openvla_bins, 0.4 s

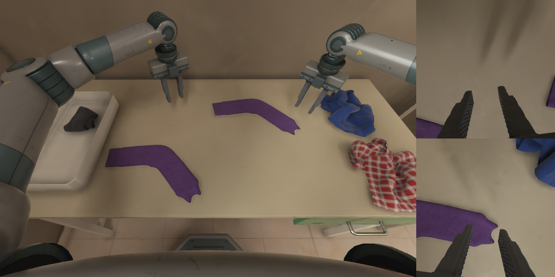R 383 -126 717, 0 57 82, 73 56 -39, 44. L -136 -172 739, 0 58 81, 86 -41 30, 43. Base. Head 0 55. Camera 1423, 0 -57 -82

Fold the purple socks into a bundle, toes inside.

119 138 133 128 129 129 88 192 123 143 129 145 153 85 128 128 128 128 128
